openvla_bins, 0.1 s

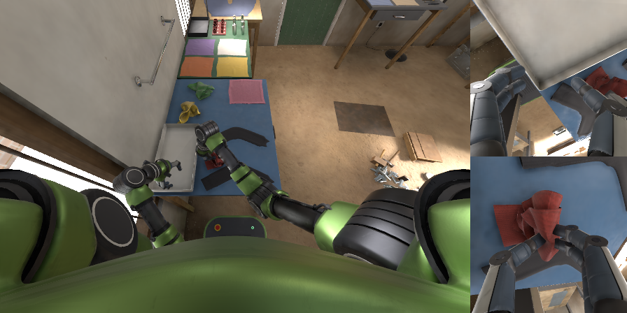R -101 0 840, 31 29 91, 84 -52 -13, 7, tips 0 -12 144, 12 12 146, -12 12 145. L -284 92 730, 7 33 94, 51 -82 25, 66, tips 0 42 146, 12 -41 147, -12 -41 147. Base. Head 0 63. Camera 1575, 0 -45 -89

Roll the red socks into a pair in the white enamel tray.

125 131 128 132 131 120 7 128 128 128 128 128 128 128 128 128 128 128 128 128 128 128 134 128 128 128 128 128 128 128 128 128 128 128 128 128 128
